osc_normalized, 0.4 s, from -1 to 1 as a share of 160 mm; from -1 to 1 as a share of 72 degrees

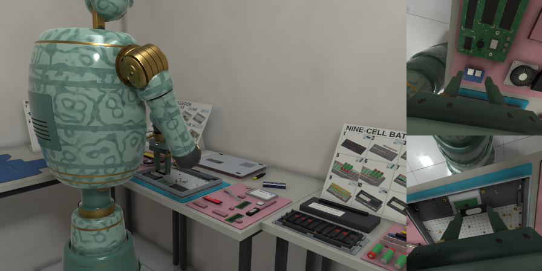R 289 -8 64, 1 -2 -100, 1 100 -2, 55. L 276 211 50, 0 0 -100, 100 0 0, 51. Base. Camera -538 -1046 506, 70 68 -22, 70 -71 1

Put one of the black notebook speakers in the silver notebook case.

[-0.121, 0.456, -0.025, -0.001, 0.004, -0.007, 0.18, 0.000, 0.000, 0.000, 0.000, 0.000, 0.000, 0.08, 0.000, 0.000, 0.000]
